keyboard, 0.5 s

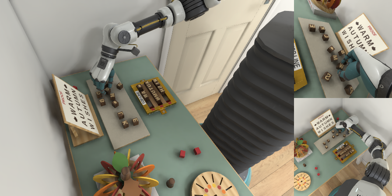R -125 561 494, 0 100 0, -44 0 -90, 14, tips 15 26 124, 15 68 125, 6 44 74, -10 40 66, -22 40 60. Base. Camera 597, 6 78 63, 100 -8 0

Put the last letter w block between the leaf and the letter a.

> d1 w1 x6 thumb 0 4 0 index 1 -3 0
